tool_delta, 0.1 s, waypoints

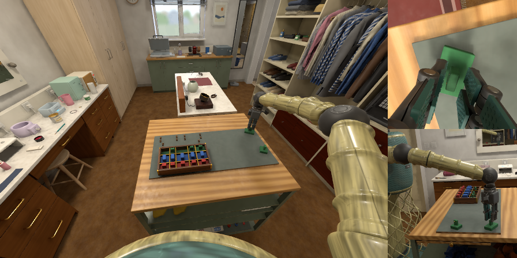R 440 641 818, 1 100 0, -38 0 -92, 24. Base. Camera 719, 0 64 77, 100 0 0

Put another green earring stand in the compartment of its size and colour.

R500501510500500498500 B500500500
